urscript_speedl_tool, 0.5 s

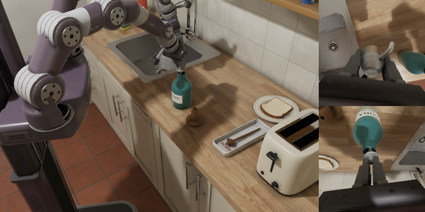R 47 693 1128, 31 89 33, -74 1 67, 11. L 50 653 1307, 30 94 17, 10 15 -98, 47. Base. Camera 907, -4 63 78, 100 6 0

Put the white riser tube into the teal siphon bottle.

speedl(in_tool([0.006, -0.005, 0.016, 0.00, 0.00, 0.00]), a=5) # right
rq_move(231) # right
speedl(in_tool([0.000, 0.000, 0.000, 0.00, 0.00, 0.00]), a=5) # left
rq_move(154) # left
set_base([0.000, 0.000, 0.000])
